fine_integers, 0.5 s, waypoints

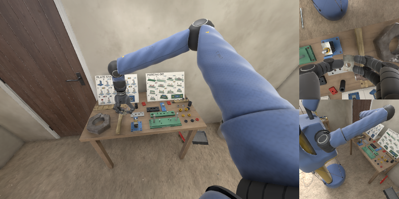R 715 31 940, 1 2 -100, 40 92 3, 23, tips 0 -25 159, 15 20 160, -15 20 161. Base. Head -14 38. Camera 141 -24 1499, 76 -19 -62, -24 -97 0
71484,3057,94007,6371,30714,408,2314,0,-2532,15897,1517,2030,16041,-1517,2034,16057,0,0,0,-2433,6635

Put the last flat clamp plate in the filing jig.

66618,-3190,93636,2408,31367,388,850,0,-2159,15732,1517,1732,15921,-1517,1647,15873,1,1,0,-2430,6638
